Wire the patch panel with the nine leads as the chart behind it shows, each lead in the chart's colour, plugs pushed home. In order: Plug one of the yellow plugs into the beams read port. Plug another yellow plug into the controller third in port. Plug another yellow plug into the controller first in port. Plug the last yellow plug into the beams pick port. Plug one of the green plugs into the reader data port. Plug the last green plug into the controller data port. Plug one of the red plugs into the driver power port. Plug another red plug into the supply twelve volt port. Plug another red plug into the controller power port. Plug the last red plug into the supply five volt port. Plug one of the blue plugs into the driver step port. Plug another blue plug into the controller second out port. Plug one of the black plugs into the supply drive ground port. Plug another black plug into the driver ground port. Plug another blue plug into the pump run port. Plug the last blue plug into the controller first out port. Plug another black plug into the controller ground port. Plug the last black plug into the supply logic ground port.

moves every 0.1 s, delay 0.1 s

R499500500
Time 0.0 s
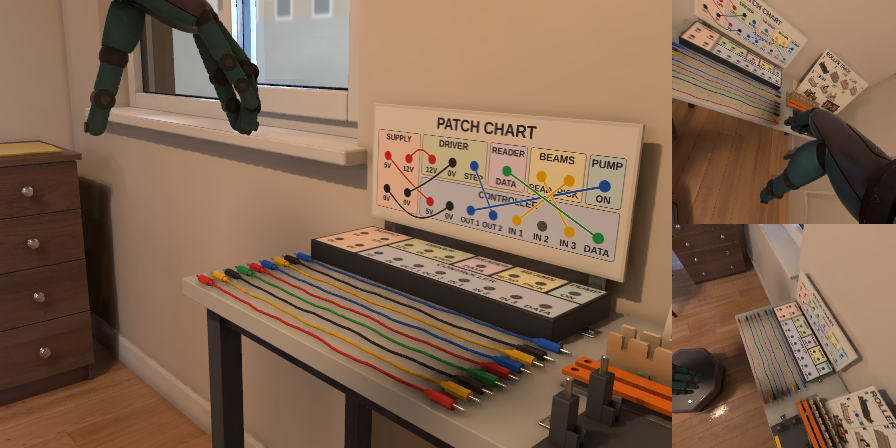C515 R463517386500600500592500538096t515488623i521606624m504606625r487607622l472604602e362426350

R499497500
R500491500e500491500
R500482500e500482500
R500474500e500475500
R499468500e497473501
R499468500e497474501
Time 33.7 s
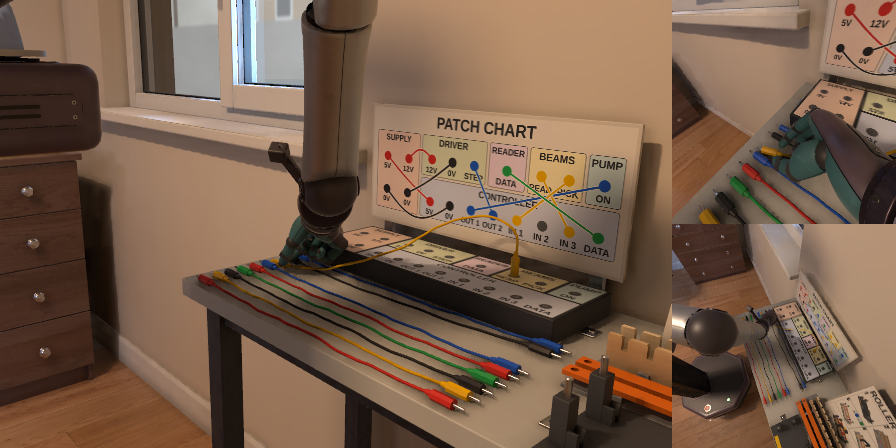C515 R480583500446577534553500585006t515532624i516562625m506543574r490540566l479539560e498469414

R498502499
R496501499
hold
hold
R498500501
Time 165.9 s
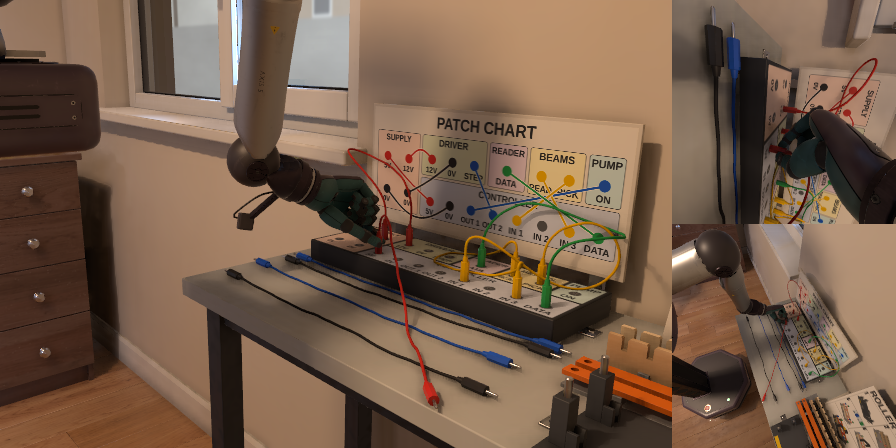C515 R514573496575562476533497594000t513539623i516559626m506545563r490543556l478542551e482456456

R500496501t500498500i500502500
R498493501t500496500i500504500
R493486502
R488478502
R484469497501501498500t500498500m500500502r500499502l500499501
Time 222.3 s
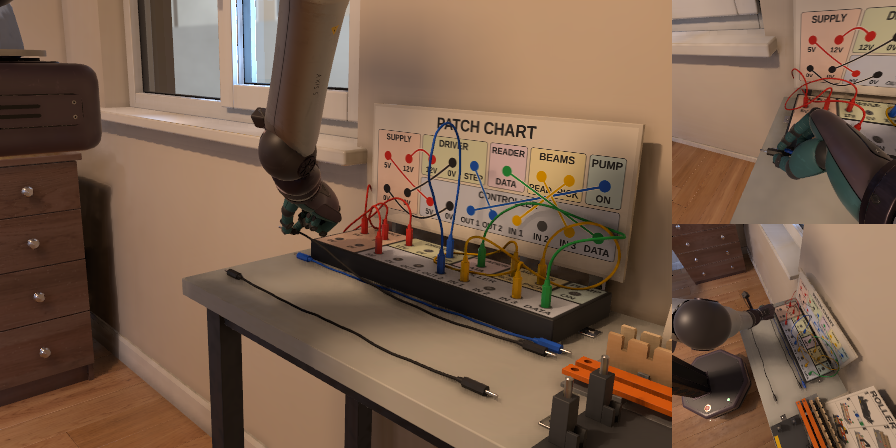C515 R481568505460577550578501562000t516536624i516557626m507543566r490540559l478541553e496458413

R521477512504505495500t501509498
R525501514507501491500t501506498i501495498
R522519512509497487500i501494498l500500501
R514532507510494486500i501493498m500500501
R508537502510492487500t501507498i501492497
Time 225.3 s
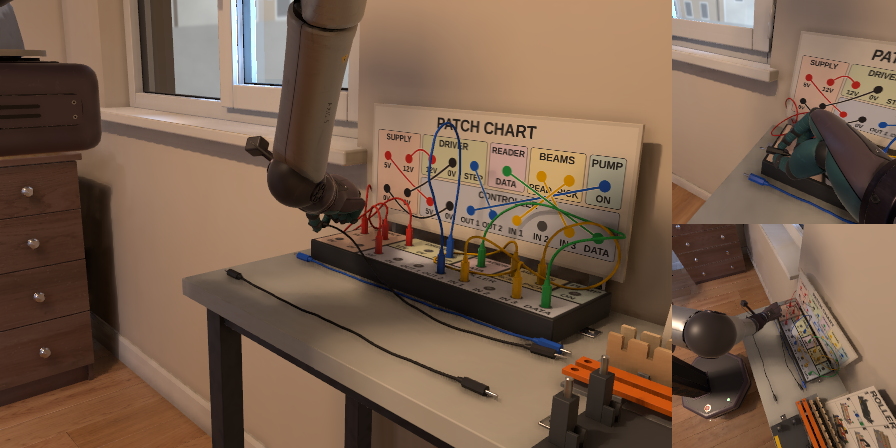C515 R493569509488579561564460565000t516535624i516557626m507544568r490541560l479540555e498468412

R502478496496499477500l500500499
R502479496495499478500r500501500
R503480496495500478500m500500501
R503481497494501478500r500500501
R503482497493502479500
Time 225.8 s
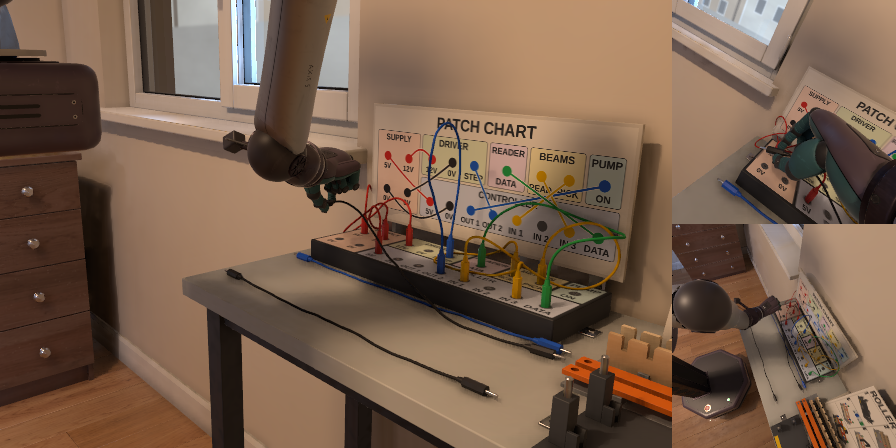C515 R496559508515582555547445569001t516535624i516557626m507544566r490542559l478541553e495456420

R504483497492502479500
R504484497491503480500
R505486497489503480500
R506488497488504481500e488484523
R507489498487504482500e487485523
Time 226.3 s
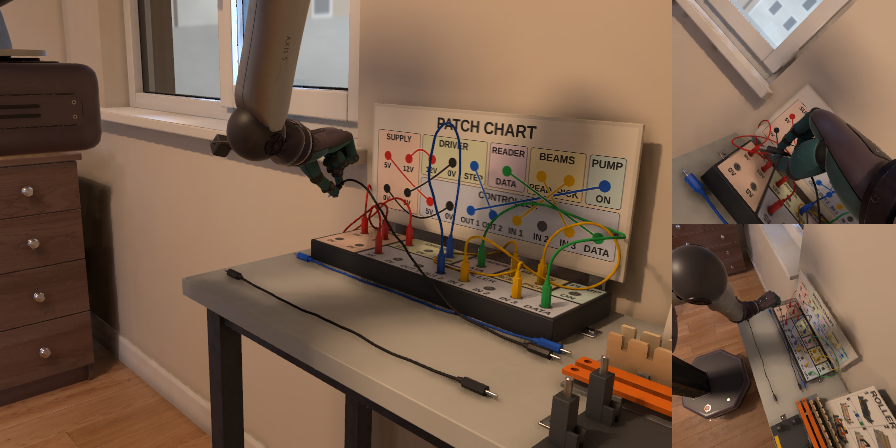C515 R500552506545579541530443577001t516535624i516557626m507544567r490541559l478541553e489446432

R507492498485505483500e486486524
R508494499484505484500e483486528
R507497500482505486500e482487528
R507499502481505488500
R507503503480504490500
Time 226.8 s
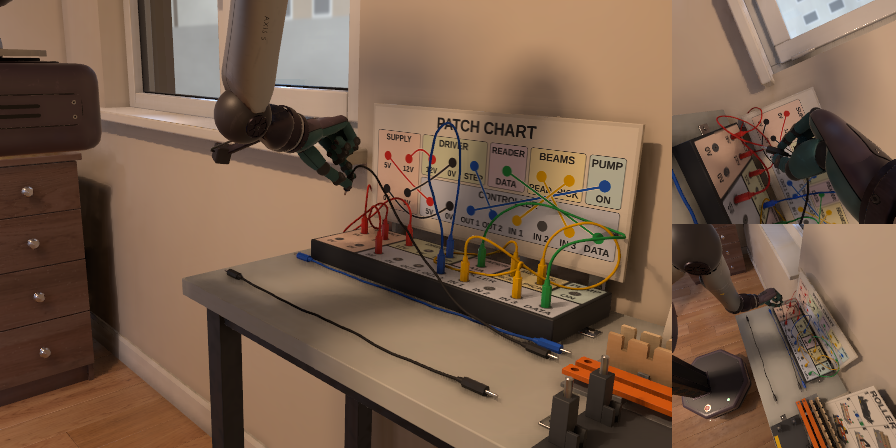C515 R504550505566574517524458587001t516535624i516557626m507544567r490541559l478541553e482440443

R506506503480504491500t500508498i501493498
R505511504479503493500t500509498i501492498m500500499r500500499
R505515505478502495500t501510497i502491497m500501498r500501498l500500499
R504522505478501496500t501511497i502489496l500501498
R503529506479501498500t501512497i502488496m500501498r500501498
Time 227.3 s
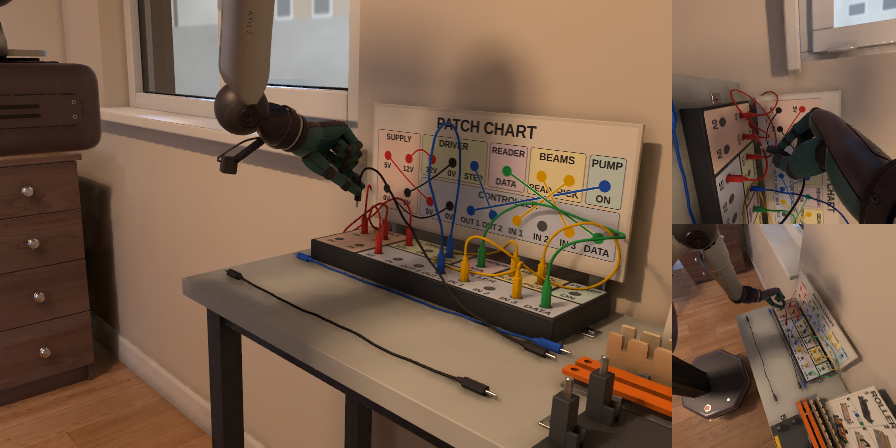C515 R507554506573568494524482595000t517536624i516558626m507544566r490542558l478541553e475438453

R501533505484500499500t501512496m500500498
R501531503490500499500i502488496r500501499e500525518
R500522500495500500500t501511496
R500511499498500500500t500507498i501491497
Rt500505499i501493498m499500501
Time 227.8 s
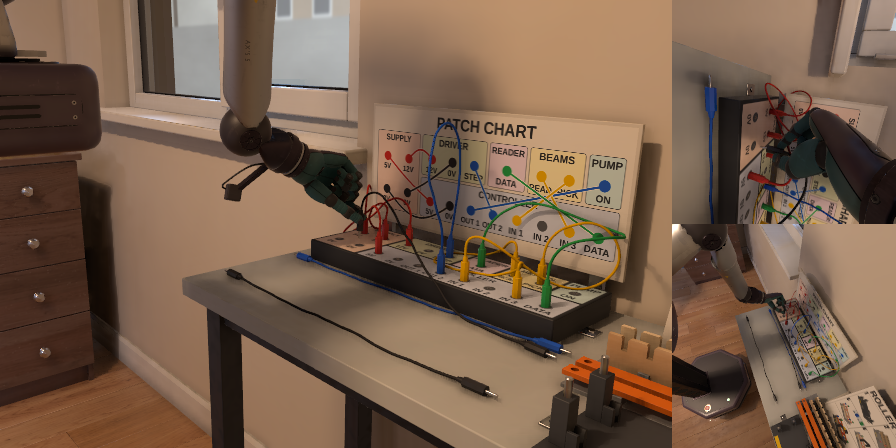C515 R508567507574564481525501597000t517536624i516558626m507545564r490543556l478542551e472446463

Rm499500502r500499501l501499501
Ri501494498r500499502l501499502
Rm500500502
hold
hold
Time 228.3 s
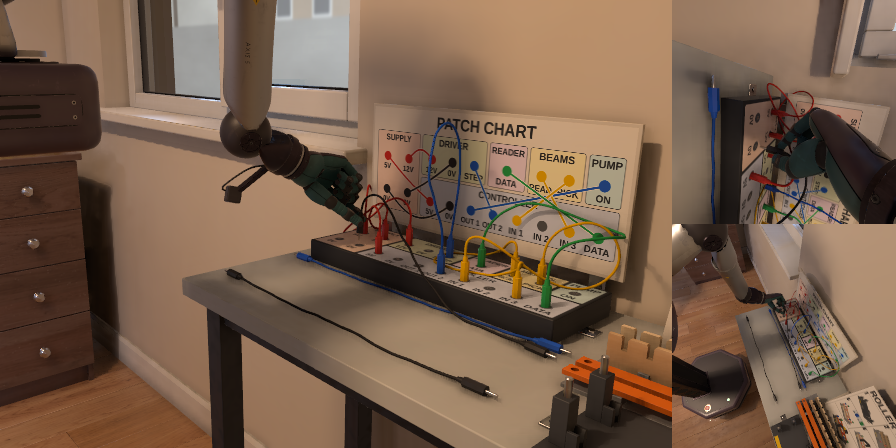C515 R508567507574564481524501597001t516535625i516558626m506545566r490542559l479541553e472447464

hold
R500499498
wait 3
R499503499499500497500
R498506499498500494500
R498506499498500494500
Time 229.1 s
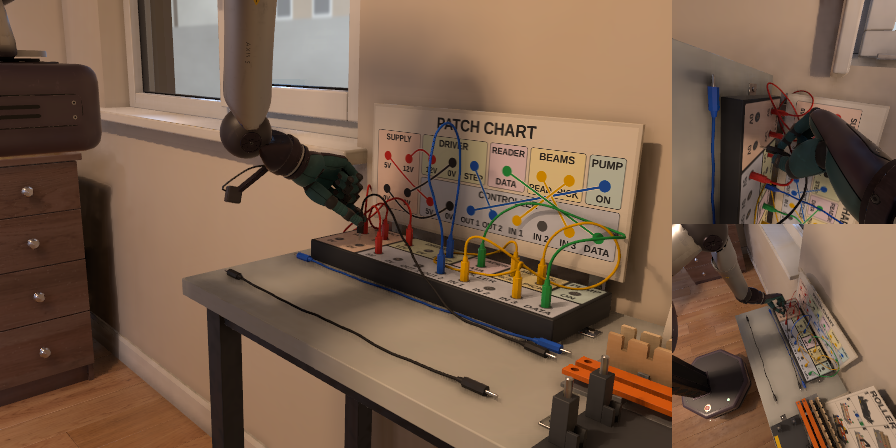C515 R508567507575564481524501597001t516535625i516558626m506545566r490542559l479541553e472447464

R499504499
R500503499
R500503499
hold
hold
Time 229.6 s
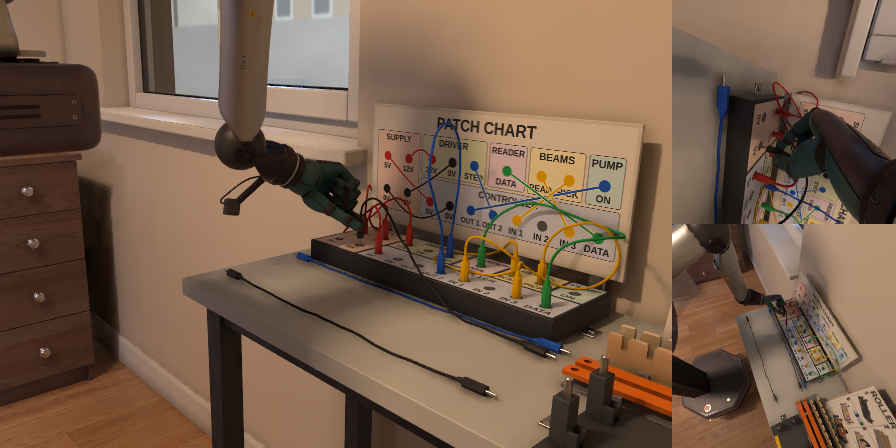C515 R507569507578559479525501597001t516535625i516558626m506545566r490542559l479541553e471451467

hold
hold
hold
R499500498t501511497i501490497r500499501l500500501
R499501497t502516494i502485494r499500500l500501500
R499504497t502517494i503483494m500500498r500501498l500501499
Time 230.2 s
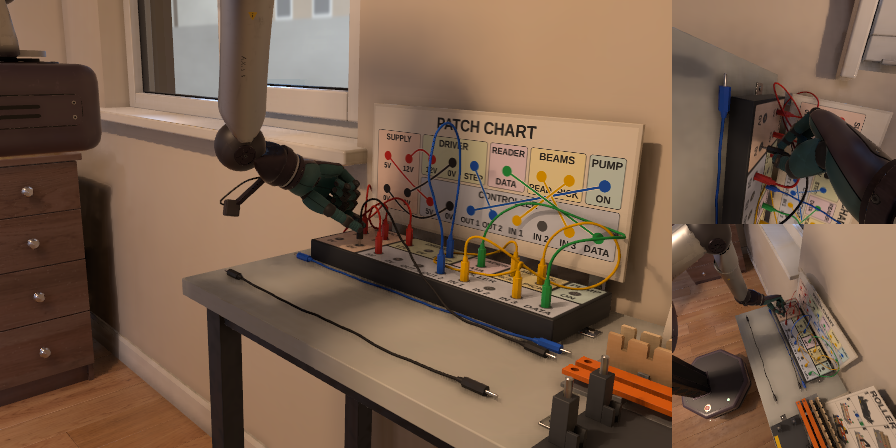C515 R507570507578559480524501597000t516536625i516558626m506545566r490542559l479541554e471451467

R499508497t502517494l500501498
R498510497t502518493i503481493m500500497r500501498
R498511496t503522491i504477490l500500499
R498510496t504525490i505474488
R499510496t505527488i506470486r500500499
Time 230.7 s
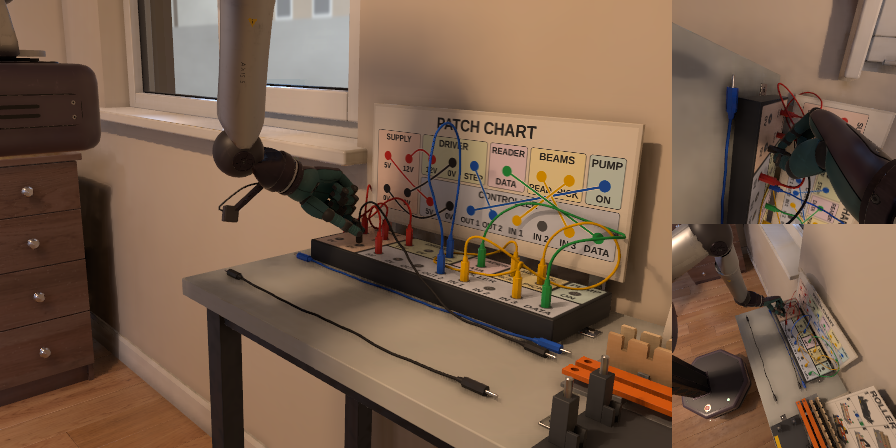C515 R507572507578559480524501597000t515537624i516558626m506545563r490543557l478542552e471454468

R499510496499500501500t506530486i507467483
R499508496t507532483i508464480
hold
Ri508465481
Rt506531484
R499504497t505524489i506472487
R500502499t502508497i502490497
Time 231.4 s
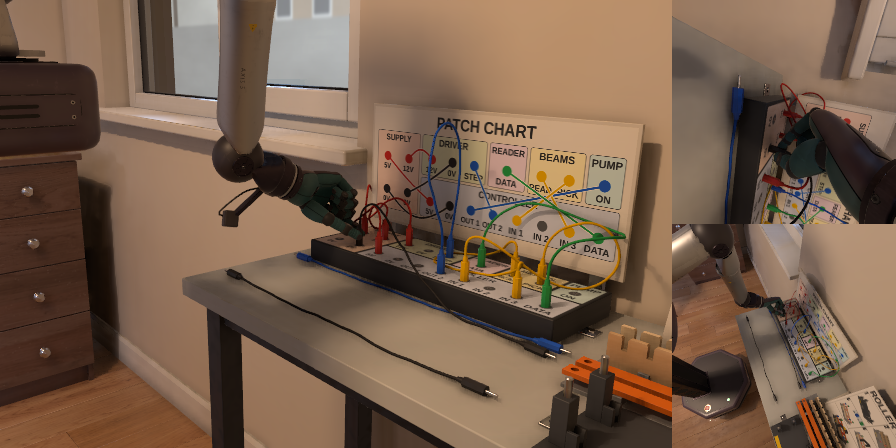C515 R507573507579558480524501597000t515539624i516558626m506545563r490543556l478542551e472455469

R501498501t500499500i500501500
R500496501t500497500i499503500
R498492501t500496500i499505500
R493486502t500495500i499505499m500500502r500499502l501498502
R487479502t500494500i500504499m500499507r500498506l500499503
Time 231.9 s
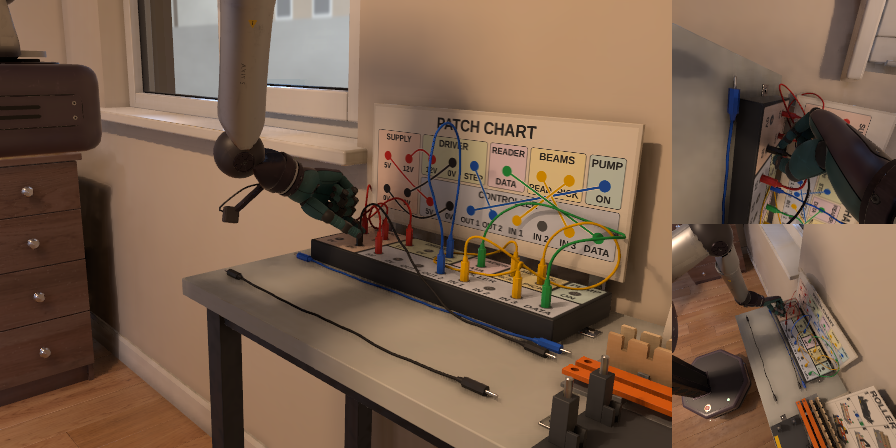C515 R506571507578559479524502597006t515533624i515563626m506545563r490543557l478541552e471453468

R483468500500501503500t500487500i500511499m500500505r500499505l501498506e492469492
R482460495500502506500i500509500m500500503r500499503e491457483
R489454485499504510500t500493500m500499504r500500502l500500503e492446470
R497453475498505514500m500499505r500500502l500500502
R508456465498506516500m500500505r500500502l500500502
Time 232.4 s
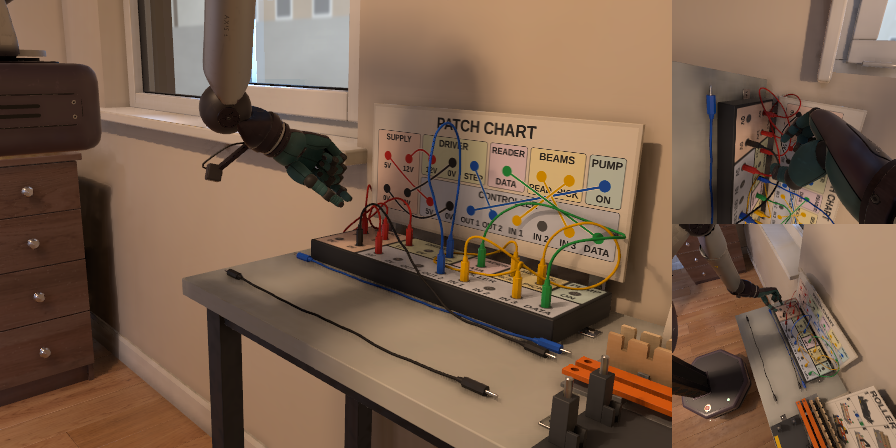C515 R500555504571567476527505596023t515521624i515573625m506543572r490541563l478540558e467433459

R515461459498506517500m500500502r500500502
R521467455498507516500r500500502
R525471453497507515500
R529475452497507513500r500499501
R531478451497507512500e484476473
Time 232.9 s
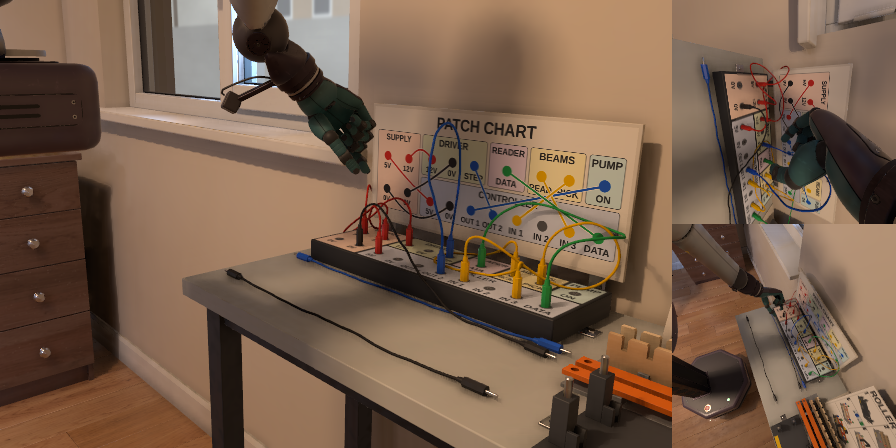C515 R509541484550580467534517592023t515520624i515573625m506543574r490541565l478539559e460413440

R532481451497507510500e485482482
R533484450497508508500
R534487450497508506500
R534490450498507504500
R535493450498507502500
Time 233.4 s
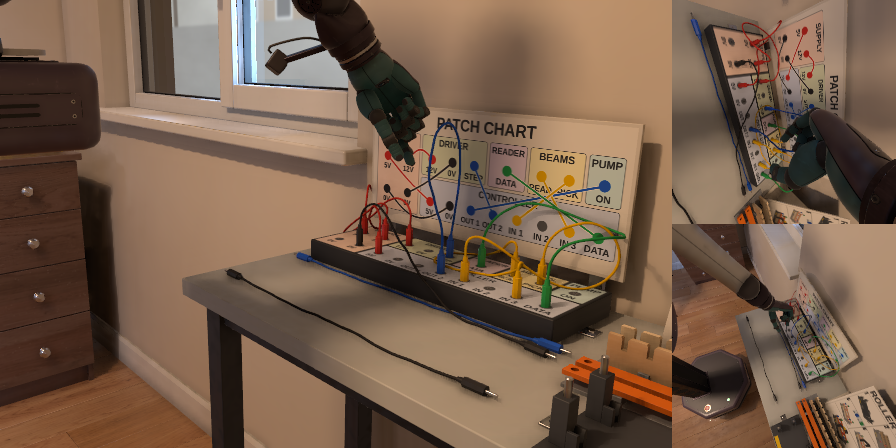C515 R522534465537583459541525588023t515520624i515573625m506543574r490540566l478539559e455408436

R535497449498508500500
R535502450498509498500
R535506451498509495500
R534512452498509492500
R532518454499510490500
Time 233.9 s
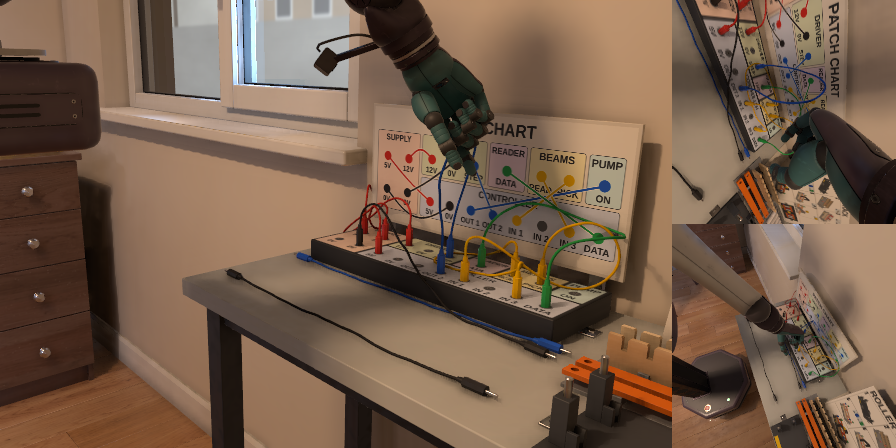C515 R538535443533581452552526581023t515520624i515573625m506543574r490540566l478539559e460410431

R529526459500510487500
R525533465501509485500
R520541473502508484500
R515548480503508484500
R509554488503507485500e540563475
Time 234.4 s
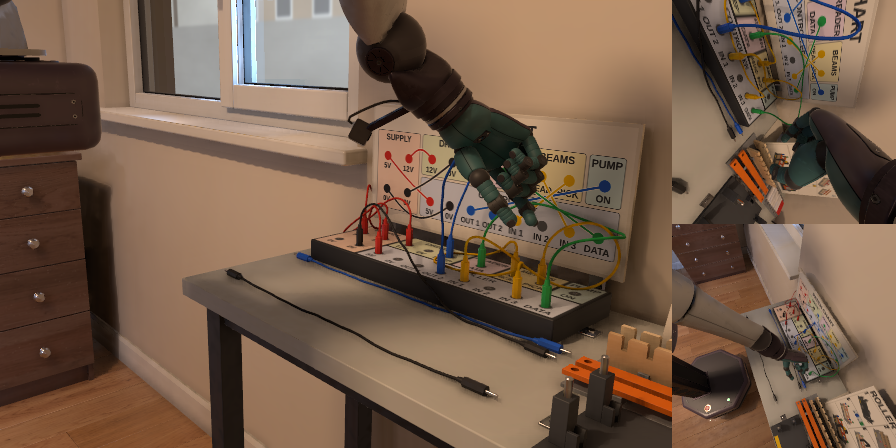C515 R551551425542574447569512571023t515520624i515573625m506543574r490540566l478539559e482429405

R505558493502505487500e536567484
R501557496501503490500e530565492
R500553498501502493500e523559497
R499544499e516548500
R498535500e511538502
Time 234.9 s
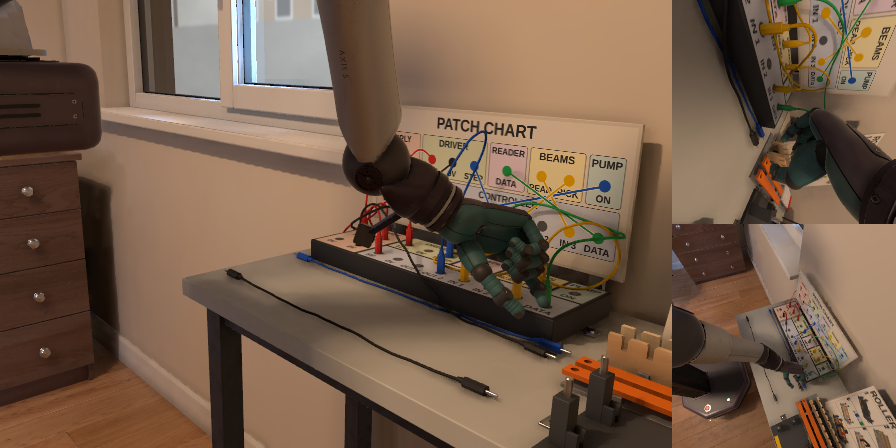C515 R553573423549569446574501567023t515520624i515573625m506543574r490540566l478539559e493451400

R498521500500500499500
hold
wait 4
R499499501
hold
hold
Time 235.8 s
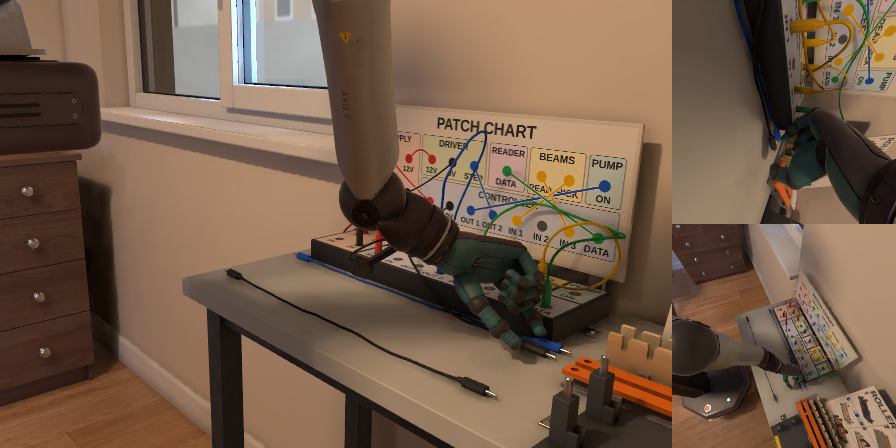C515 R553580423549568446574500567023t515520624i515573625m506543574r490540566l478539559e496460401

R499499501
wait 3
R498505499500499500500
R497510498500497500500
R497513498
R498513498
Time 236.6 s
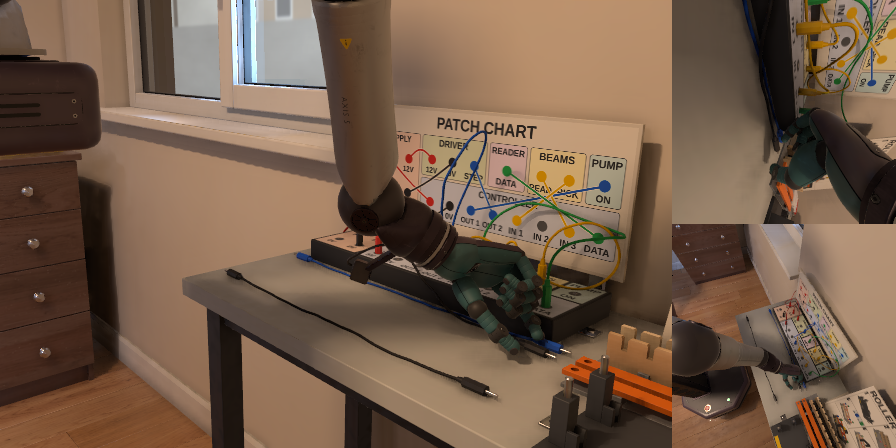C515 R553583423550568447572500569023t515520624i515573625m506543574r490540566l478539559e497463401

R498508499
hold
hold
Rt501500501
Rt501504501i500495500
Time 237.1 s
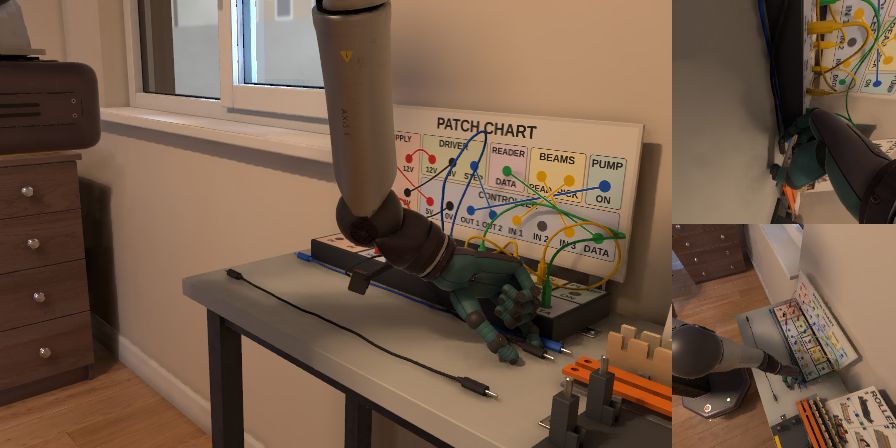C515 R552585423551568447572500569023t514521624i515573625m506543574r490540566l478539559e497465401

hold
Rt501506500i500494500
Rt502507500i501493500m500501501
Rt502507500i501493500
R499502499t502506500i501492500
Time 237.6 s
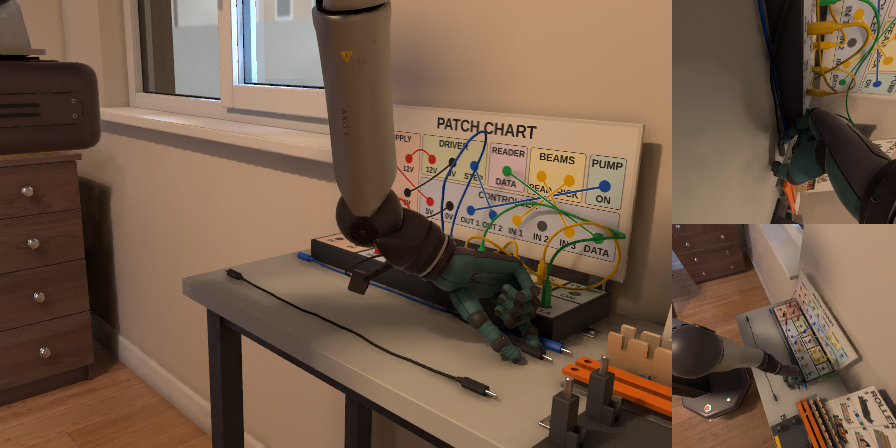C515 R552585423551568447572500569014t514527625i514569626m507543574r490540566l478539559e497464401

Rt501506499i501491499
Rt501507499i501491499
Ri501490499
Rt501504500
Rt501503500i502490499
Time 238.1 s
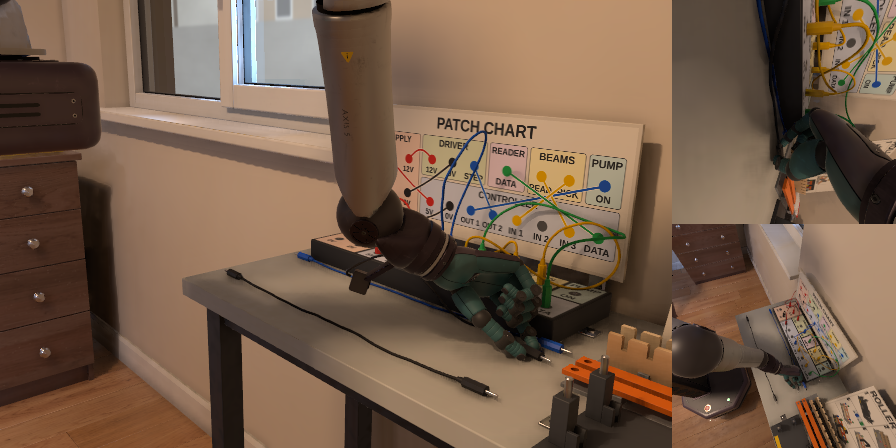C515 R553585423551568447572499569005t515535624i515564627m507544575r490540566l478539559e497465401

Rt500503500i501489498
Rt500504500i502488498
Ri501491498
Rt501503499i502490497m500500499
Rt501507497i502486495m500500497r500501498l501500498
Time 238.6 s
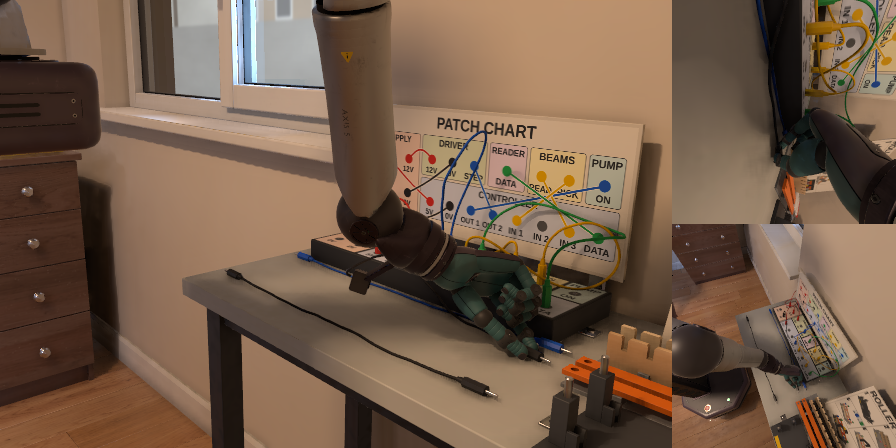C515 R553584423551568448572499569000t515537625i515561627m507544575r490540566l478539559e497465401

Rt501510496i503482494r500500497
Rt501511496i503484495m500500497r500500497l501500497
R497496498m500500497r500500497
R497484499m500500497r500500497l500500498e496484495
R497469500500500500500m500500497r500500497l500500498
